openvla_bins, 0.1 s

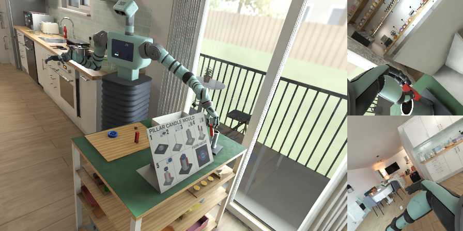R -803 -362 1419, 30 62 -72, -92 -1 -39, 81, tips 13 -10 103, 18 89 104, 3 90 105. L 227 64 1258, -6 92 38, -74 -30 61, 15, tips 12 -25 104, 20 -51 105, 5 -54 105. Base. Camera 723, 16 -90 -42

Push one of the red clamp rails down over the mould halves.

128 128 128 128 128 128 255 128 128 128 128 128 128 128 128 128 129 129 129 128 126 133 0 128 128 128 128 128 128 128 128 128 128 128 128
